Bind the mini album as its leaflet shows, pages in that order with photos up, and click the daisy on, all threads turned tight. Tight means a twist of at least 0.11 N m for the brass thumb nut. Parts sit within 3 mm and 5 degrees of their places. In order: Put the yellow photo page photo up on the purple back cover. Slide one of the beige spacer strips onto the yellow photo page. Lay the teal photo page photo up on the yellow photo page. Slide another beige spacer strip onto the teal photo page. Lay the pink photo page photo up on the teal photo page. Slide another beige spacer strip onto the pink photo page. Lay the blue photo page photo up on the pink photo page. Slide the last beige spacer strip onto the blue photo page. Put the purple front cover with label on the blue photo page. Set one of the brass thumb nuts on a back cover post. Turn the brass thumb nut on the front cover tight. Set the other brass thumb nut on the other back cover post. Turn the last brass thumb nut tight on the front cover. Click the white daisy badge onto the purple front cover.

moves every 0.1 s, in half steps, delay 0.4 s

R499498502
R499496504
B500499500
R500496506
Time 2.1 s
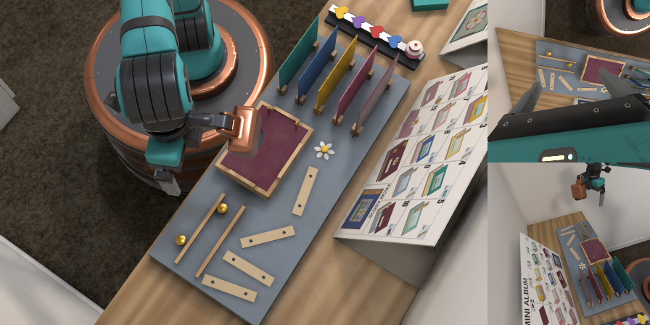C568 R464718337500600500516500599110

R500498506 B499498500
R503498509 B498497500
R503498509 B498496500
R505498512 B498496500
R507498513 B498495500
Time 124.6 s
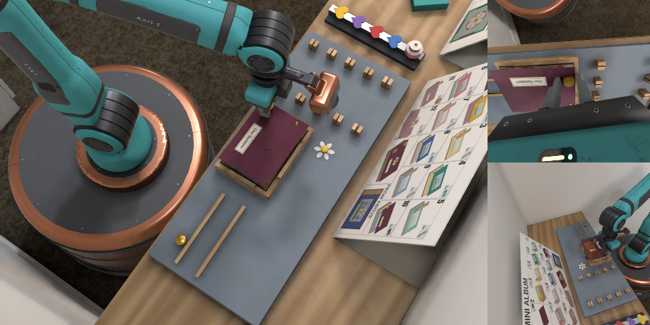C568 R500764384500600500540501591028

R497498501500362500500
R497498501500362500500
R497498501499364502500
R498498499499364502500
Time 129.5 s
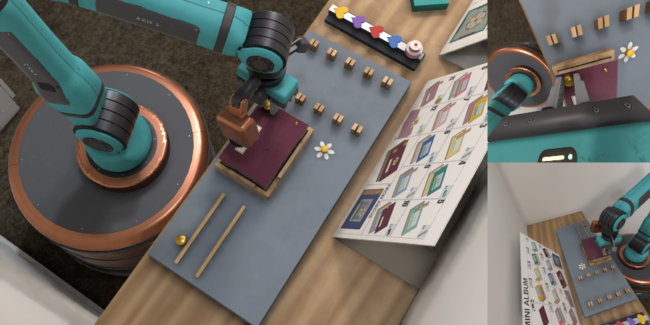C568 R500764384500600500574500432020

R497498501
hold
R497496501500476500500
R500498500500432500500
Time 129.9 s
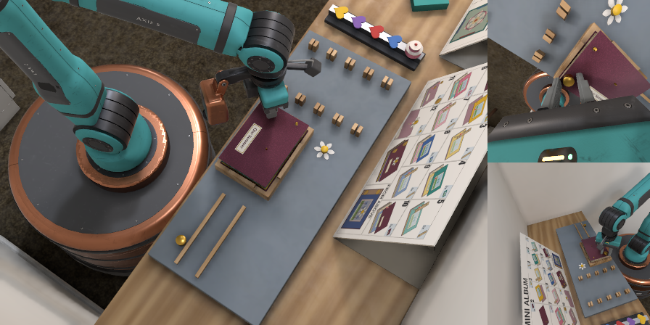C568 R500764384500600500526500403029

R500498500500394500500
R498498499500372500500
R497498501500364500500
R497498501500362500500
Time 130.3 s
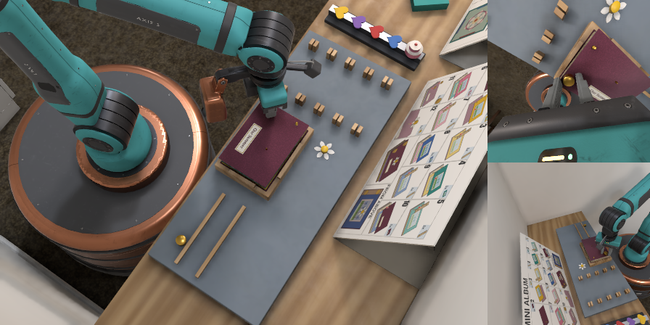C568 R500764384500600500529500404028

R497498501500362500500
R498498499500364500500
R498498499501364498500
R498498499501364498500
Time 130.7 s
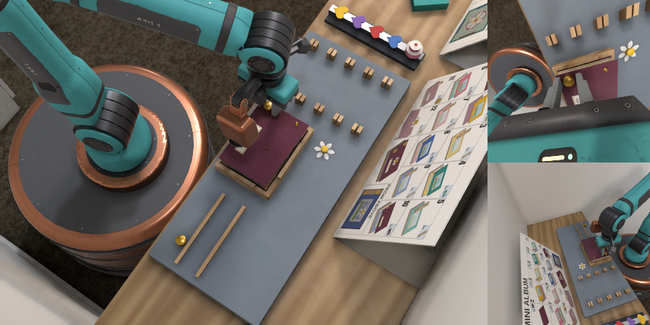C568 R500764384499600500585500447028

R497498501501364498500
R497498501500364500500
R498498499500362500500
R498498499500362500500
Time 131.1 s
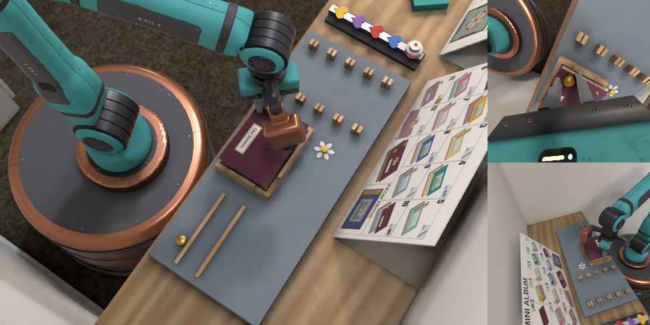C568 R500764384499600500599501515028

R498498499501362498500
R497498501501364498500
R498498499500364500500
R500498500500364500500
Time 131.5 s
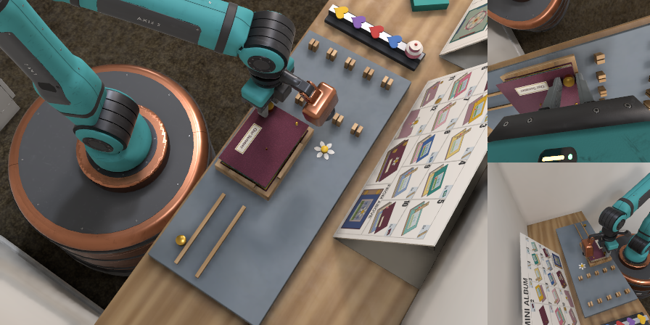C568 R500764384499600500550501587028

R500498500500364500500
R499498502500364500500
R497498501500364500500
R498498499500362500500
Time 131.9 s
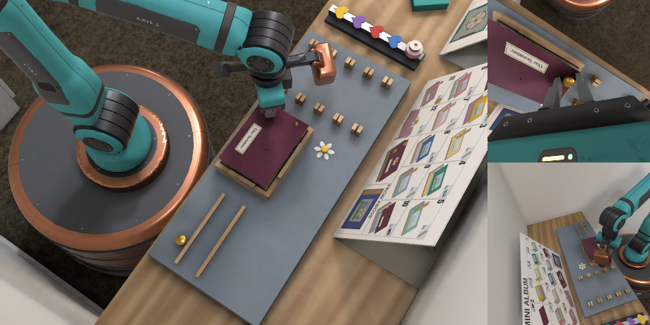C568 R500764384500600499473500596028

R498498499499362502500
R498498499499362502500
R497498501499364502500
R498498499500364500500
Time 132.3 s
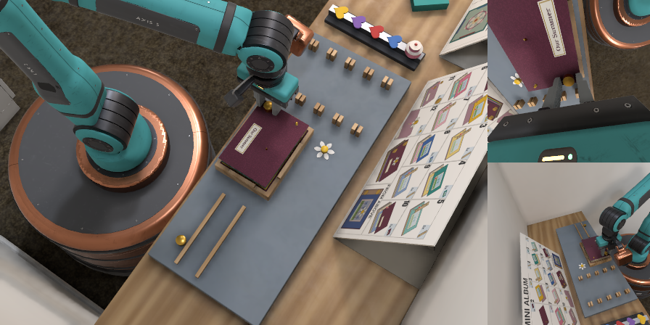C568 R500764384500600499412501548028

R498498499500364500500
R498498499499364502500
R499498502499386502500
R499498502499430502500
